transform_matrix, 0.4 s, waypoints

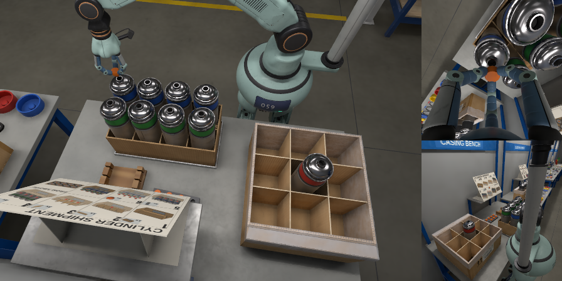R 183 -604 372, 5 -4 -100, 97 24 4, 20, tips 0 -17 145, 16 10 146, -16 9 146. Base. Camera 792 -156 1083, -47 -7 -88, -16 99 0
matrix: -0.241 0.969 0.052 0.183 0.969 0.243 -0.041 -0.604 -0.053 0.041 -0.998 0.372; gripper: 0.020; thumb: 0.000 -0.017 0.145; index: 0.016 0.010 0.146; middle: -0.016 0.009 0.146
base: 0.000 0.000 0.000

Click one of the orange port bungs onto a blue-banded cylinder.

matrix: -0.241 0.969 0.058 0.181 0.969 0.243 -0.038 -0.602 -0.051 0.047 -0.998 0.350; gripper: 0.005; thumb: 0.000 0.004 0.134; index: -0.010 -0.006 0.127; middle: 0.011 -0.006 0.128
